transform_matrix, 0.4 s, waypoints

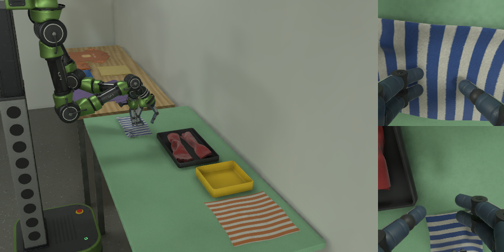R 518 -173 122, 0 0 -100, -100 6 0, 36, tips 0 -27 146, 12 26 147, -12 26 147. L 498 43 32, 0 -2 -100, -1 100 -2, 43, tips 0 31 146, 12 -30 147, -12 -29 147. Base. Camera -16 -2047 1014, 35 84 -43, 93 -37 3
right matrix: -0.055 -0.998 0.001 0.518 -0.998 0.055 -0.001 -0.173 0.001 -0.001 -1.000 0.122; gripper: 0.036; thumb: 0.000 -0.027 0.146; index: 0.012 0.026 0.147; middle: -0.012 0.026 0.147
left matrix: -1.000 -0.007 -0.002 0.498 -0.007 1.000 -0.020 0.043 0.002 -0.020 -1.000 0.032; gripper: 0.043; thumb: 0.000 0.031 0.146; index: 0.012 -0.030 0.147; middle: -0.012 -0.029 0.147
base: 0.000 0.000 0.000

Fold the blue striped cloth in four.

right matrix: -0.054 -0.999 0.002 0.520 -0.999 0.054 -0.002 -0.173 0.001 -0.002 -1.000 0.122; index: 0.012 0.025 0.147
left matrix: -1.000 -0.012 0.002 0.497 -0.012 1.000 -0.029 0.040 -0.002 -0.029 -1.000 0.020; index: 0.012 -0.029 0.147; middle: -0.012 -0.030 0.147
